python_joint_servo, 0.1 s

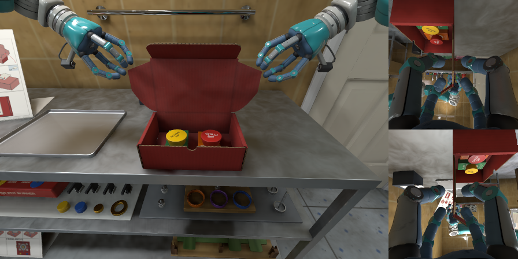R joints 56 35 -27 62 96 -85 -111, 579 -168 953, -1 75 -66, -68 48 55, 36, tips 0 -25 123, 25 0 123, 0 25 123, -25 0 123. L joints 69 47 -62 57 129 -73 -123, 583 190 955, -4 -75 -66, 70 45 -55, 36, tips 0 25 123, 24 0 123, 0 -25 123, -25 0 123. Torso joints 445. Base. Head 1 34. Camera 165 2 1056, 82 2 -57, 2 -100 0
right.servo_j([0.979, 0.606, -0.470, 1.075, 1.672, -1.488, -1.931])
right.gripper.move(0.036)
right.move_thumb(0.000, -0.025, 0.123)
right.move_index(0.025, 0.000, 0.123)
right.move_middle(0.000, 0.025, 0.123)
right.move_ring(-0.025, 0.000, 0.123)
left.servo_j([1.208, 0.815, -1.088, 0.987, 2.245, -1.277, -2.148])
left.gripper.move(0.036)
left.move_thumb(0.000, 0.025, 0.123)
left.move_index(0.024, 0.000, 0.123)
left.move_middle(0.000, -0.025, 0.123)
left.move_ring(-0.025, 0.000, 0.123)
torso.move(0.445)
base.move(0.000, 0.000, 0.000)
head.move(0.020, 0.600)

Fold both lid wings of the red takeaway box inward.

right.servo_j([0.993, 0.561, -0.489, 1.025, 1.658, -1.476, -1.966])
left.servo_j([1.211, 0.773, -1.115, 0.959, 2.253, -1.263, -2.168])
left.move_index(0.025, 0.000, 0.123)
left.move_middle(0.000, -0.026, 0.123)
head.move(0.021, 0.600)
